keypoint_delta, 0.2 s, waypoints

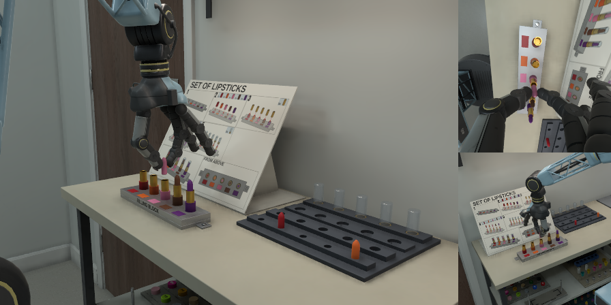R -143 212 946, 6 100 5, 75 -7 65, 8, tips 0 -17 176, 30 105 171, 0 14 179, -30 106 171. Camera 327, 0 21 98, 100 0 0

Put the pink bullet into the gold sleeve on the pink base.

R500500500506499505495500495t500505498i500501500m500492497r500500500
